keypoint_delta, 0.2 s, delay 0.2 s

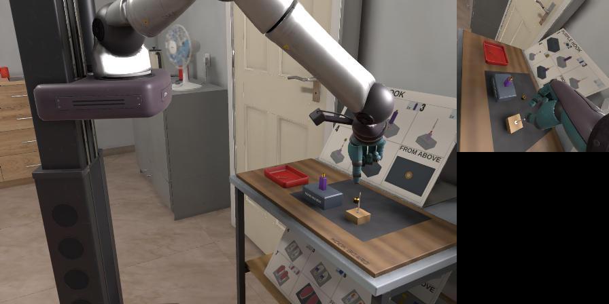R 292 338 814, 4 100 9, 31 -10 95, 5, tips 15 32 125, 16 61 126, 6 44 74, -10 40 66, -22 39 59. Base. Camera 461, -1 32 95, 100 3 0

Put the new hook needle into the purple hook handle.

R508522486498500494501500503t500499500i500501500m500500500r500500500l500500500 B500500500
